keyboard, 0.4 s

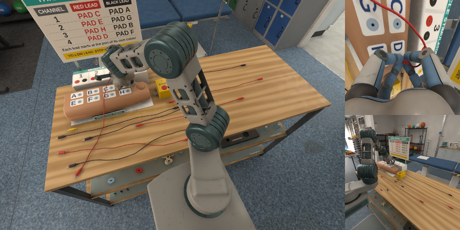R -243 583 604, -16 84 51, 50 -38 78, 6, tips 0 -10 154, 17 0 156, 0 15 156, -10 0 155. Base. Head -18 56. Camera 1526, 0 83 56, 100 0 0

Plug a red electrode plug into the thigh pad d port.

> f8 w1 x6 thumb 0 2 -2 index -3 0 -4 middle 0 -4 -4 ring 3 0 -3
